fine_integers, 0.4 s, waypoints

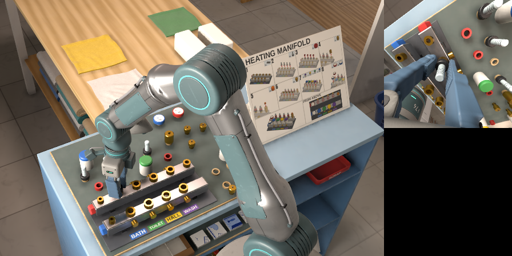R 480 181 83, 1 1 -100, 71 -70 0, 25. Base. Camera -330 502 1172, 59 -40 -70, -52 -85 5
48003,18144,8256,-28932,-12128,-155,2534,0,0,0

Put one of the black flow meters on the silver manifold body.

47812,17680,8216,-30262,-8130,55,4038,14,19,2
